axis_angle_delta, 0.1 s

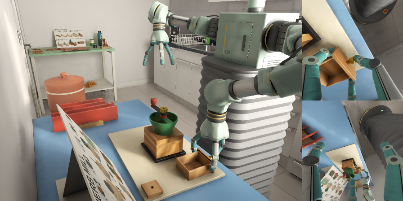R 370 -204 279, 6 23 -97, -71 69 12, 142, tips 0 -82 147, 71 41 147, -71 41 146. L 370 257 40, 1 0 -100, -100 -7 -1, 64, tips 0 11 147, 46 -30 146, -44 -30 147. Base. Camera 794 777 513, -33 -86 -38, -93 36 0

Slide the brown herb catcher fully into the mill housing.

right position: 0.0 0.0 0.0; thumb: 0.0 0.0 0.0; index: 0.0 0.0 0.0; middle: 0.0 0.0 0.0
left position: -0.3 0.0 1.4; rotation: -0.11 0.98 0.18 0.3; gripper: 4.9; thumb: 0.0 -1.7 -0.9; index: -1.4 0.9 -0.1; middle: 1.3 1.0 -0.1
base: 0.0 0.0 0.0
